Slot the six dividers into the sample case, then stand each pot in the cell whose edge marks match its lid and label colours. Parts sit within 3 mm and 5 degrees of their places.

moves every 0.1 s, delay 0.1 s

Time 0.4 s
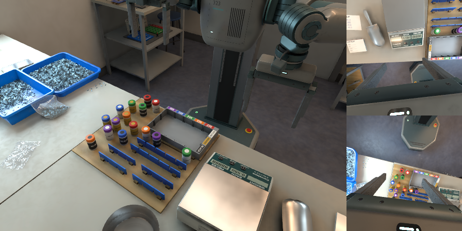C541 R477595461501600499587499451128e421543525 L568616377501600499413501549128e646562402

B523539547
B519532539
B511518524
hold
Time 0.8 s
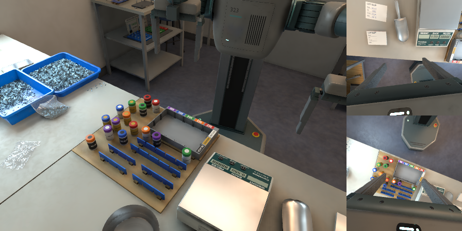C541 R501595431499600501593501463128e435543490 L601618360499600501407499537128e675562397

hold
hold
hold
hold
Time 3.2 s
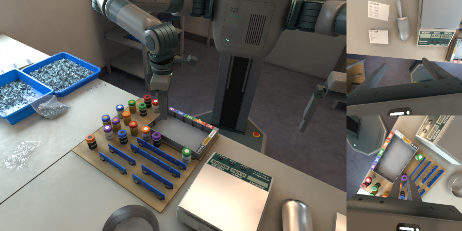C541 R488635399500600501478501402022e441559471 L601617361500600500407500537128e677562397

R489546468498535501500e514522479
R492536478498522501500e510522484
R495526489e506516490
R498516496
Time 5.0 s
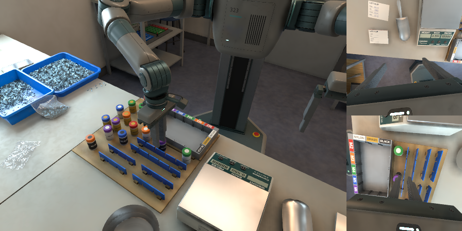C541 R484654389500600500442500419022e446569463 L601617361500600500407500537128e677562397

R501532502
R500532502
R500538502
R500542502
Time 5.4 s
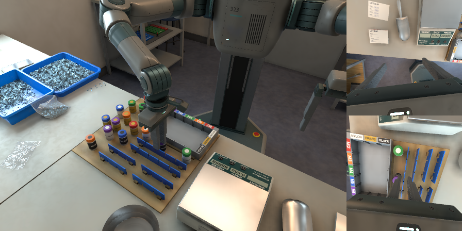C541 R484657389500600500442500419022e446571462 L601616362500600500407500537128e677561397

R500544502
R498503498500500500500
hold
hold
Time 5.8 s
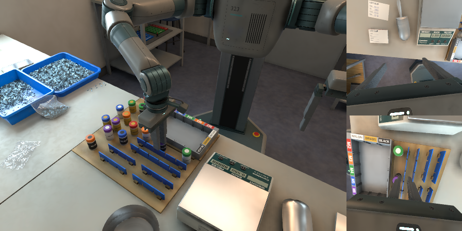C541 R484657389500600503442502419022e448572461 L601617362500600500407500537128e677562397

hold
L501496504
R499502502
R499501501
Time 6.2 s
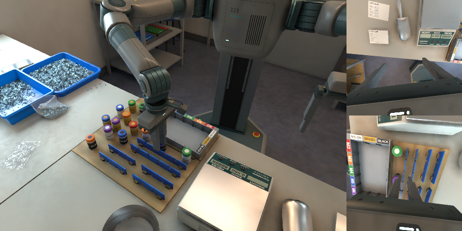C541 R484657388500600502442502419022e447572461 L601617361500600500407500537128e677562397

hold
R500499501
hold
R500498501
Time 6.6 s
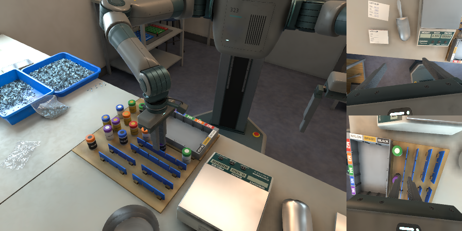C541 R484657388500600501442501419022e447571462 L601617361500600500407500537128e677562397

R500494501
R500491500498500500500
R505490498
R510493496
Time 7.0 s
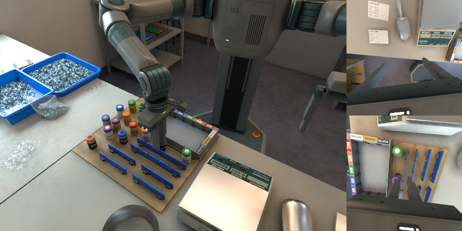C541 R484656388500600500442500419022e446571462 L601617361500600500407500537128e677562397

R513496495
R512498495
R509499497
R506499499
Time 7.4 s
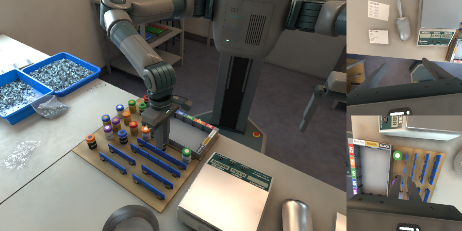C541 R488654386500600500442500419022e448570461 L601617361500600500407500537128e678562397

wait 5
R499500501
hold
hold
R499511501
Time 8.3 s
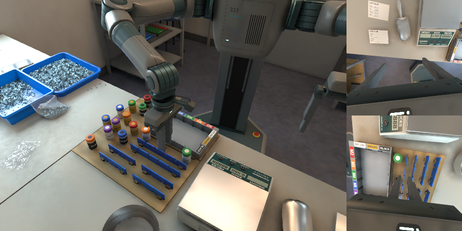C541 R489654385500600500442500419022e449570460 L601617361500600500407500537128e678562397

R499523501
R499532501
R499532501
R500526501e503514496
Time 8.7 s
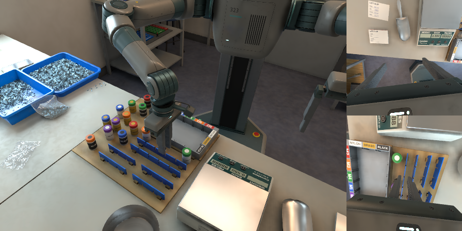C541 R489660385500600500442500419022e449574459 L601617361500600500407500537128e678562397

R500518501
R500510501
R500506501
hold
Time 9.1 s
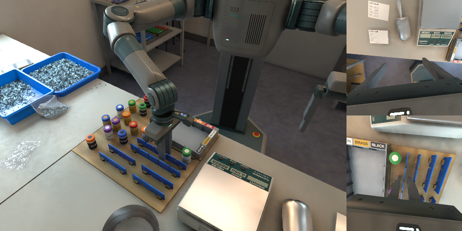C541 R489668385500600500442500419022e450577458 L601617361500600500407500537128e678561397

hold
hold
R500499501500500500478
hold
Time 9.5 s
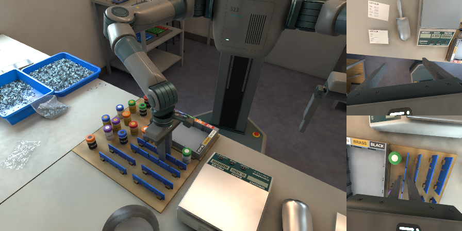C541 R489669385500600499442500419022e450578458 L601617361500600500407500537128e678561397

hold
hold
hold
hold
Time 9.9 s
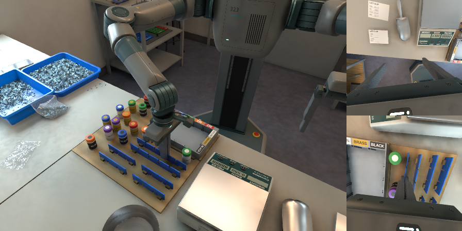C541 R489669385500600500442500418002e450578458 L601617361500600500407500537128e678561397

R500486501
R500471501
R500451501
R500440503
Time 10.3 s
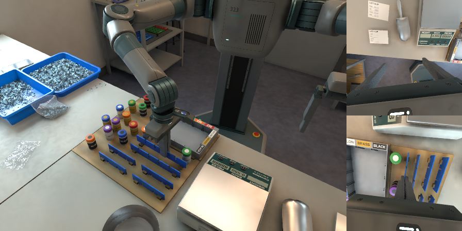C541 R489663385500600499442499419002e450576459 L601617361500600500407500537128e678561397

R503441508
R508451515
R518472530e494479511
R527491543
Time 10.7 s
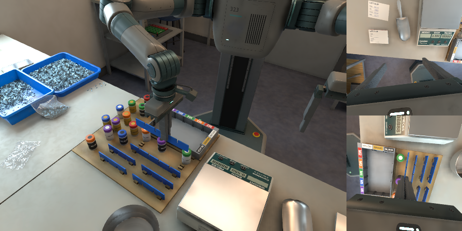C541 R490645388500600499442499419002e448566461 L601617361500600500407500537128e678561397

R534507553
R536514557501500499500
R536519556
R533521552
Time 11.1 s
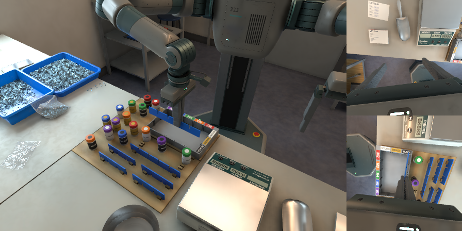C541 R502646405499600499442499419002e445562466 L601617361500600500407500537128e678562397

R524523538e499508499
R513523522
R506519510
R502514504
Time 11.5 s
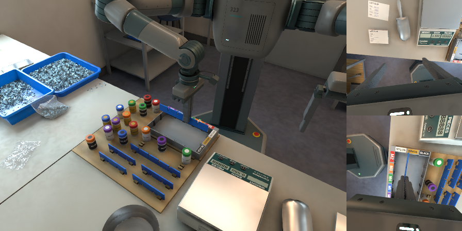C541 R509654417500600500442500419002e444564467 L601617361500600500407500537128e677562397

R500508502
R500505501
hold
hold
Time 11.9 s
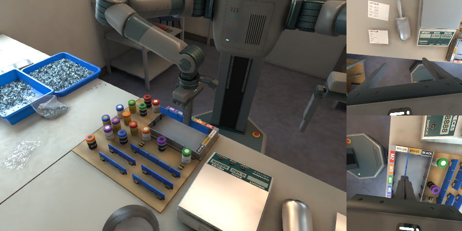C541 R510657417500600500442500419002e444566466 L601617361500600500407500537128e677562397

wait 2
R500500502
R499503502501500502500
R499504502
R499505501
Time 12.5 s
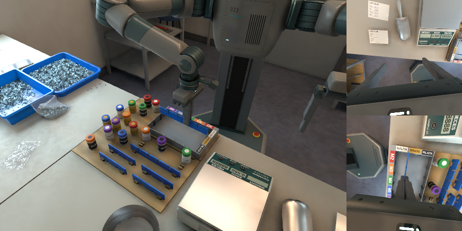C541 R510658417499600500442500419002e444567466 L601617361500600500407500537128e677562397

R500504501
R501502500
R501502500
R501502500
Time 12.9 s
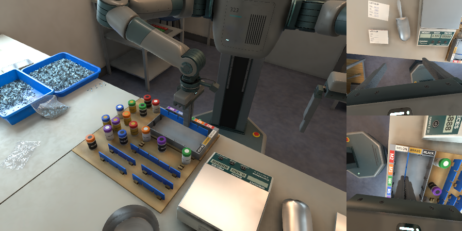C541 R510660417499600501442500419002e445568465 L601617361500600500407500537128e677562397

R500504501499500499500
R499504501
R499505501499500498500
R499506501
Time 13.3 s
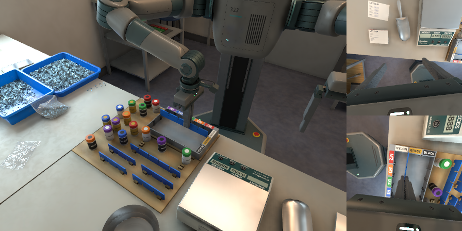C541 R510661417499600500442500418002e444569465 L601617361500600500407500537128e677562397

R500506501
R500507501
R500507501
R500507501
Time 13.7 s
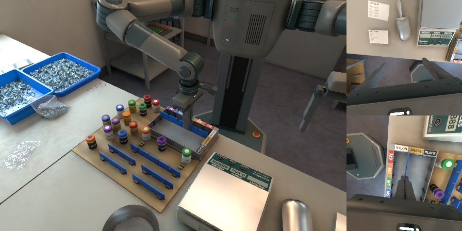C541 R510664417500600500442500419002e444570465 L601617361500600500407500537128e677562397

R500506501
R500506501
R500506501
R500506501
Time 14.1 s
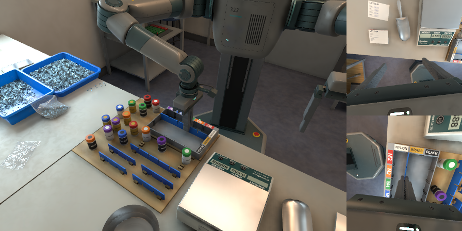C541 R510666417500600500442500418002e444572465 L601617361500600500407500537128e677562397

hold
R499501501500500500520
hold
hold
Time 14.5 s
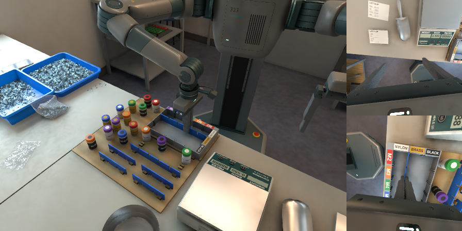C541 R510668417500600500442500418017e444573464 L601617361500600500407500537128e677562397

hold
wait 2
R500486501
R500473501
R497459498e498475506
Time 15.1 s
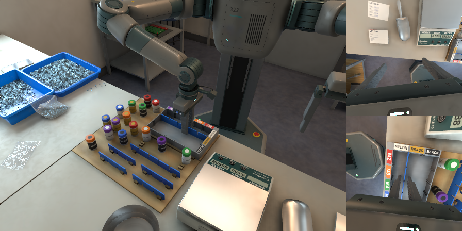C541 R510667417500600500442500419022e444573465 L601617361500600500407500537128e677562397

R493454493
R482459479
R471469466
R461482455
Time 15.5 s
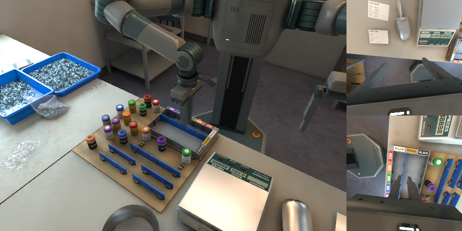C541 R507653414500600500442500418022e443564467 L601617361500600500407500537128e678561397

R457490450
R455497448e509506489
R456500448
R458503451
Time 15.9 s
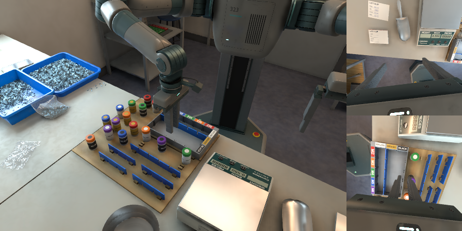C541 R493648398501600501442501419022e444565466 L601617361500600500407500537128e678561397

R463507458
R474511471
R486514484
R495513494
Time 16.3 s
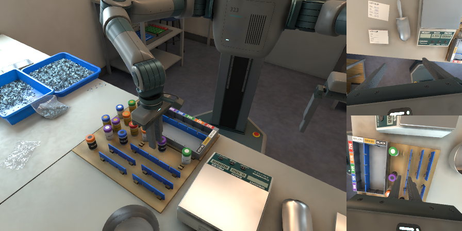C541 R481650382501600501442502419022e448569461 L601617361500600500407500537128e678561397

R498509499
R499504501
hold
hold
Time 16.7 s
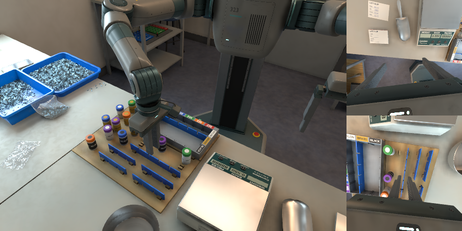C541 R479654381501600500442501418022e449571460 L601617361500600500407500537128e678561397

hold
R500511501
R499523501
R499531502
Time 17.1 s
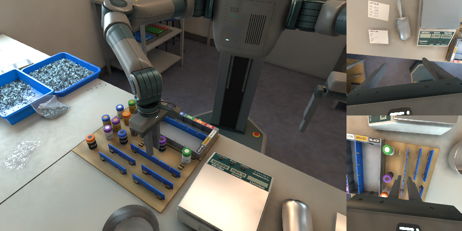C541 R479656381500600500442500419022e449571460 L601617361500600500407500537128e678561397

R499531501
R500525501
R501518501
R500510501
